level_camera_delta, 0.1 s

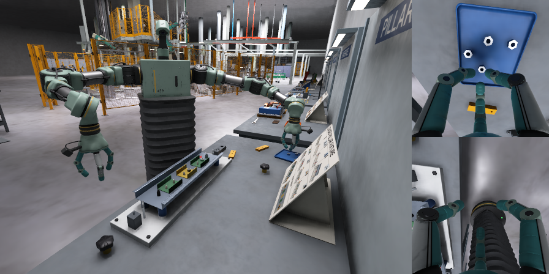R -384 356 632, 0 100 0, -62 0 79, 69, tips 0 -42 147, 37 21 147, -37 21 146. L 497 437 1081, 0 100 0, -13 0 -99, 22, tips 0 19 147, 17 -9 147, -16 -10 147. Base. Camera 492, 0 33 94, 100 -1 0

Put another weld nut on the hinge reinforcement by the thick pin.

R500500500500500500501t500500500i500500500m500500500 L497500499500500500501t500500500i500500500m499500500 B500500500
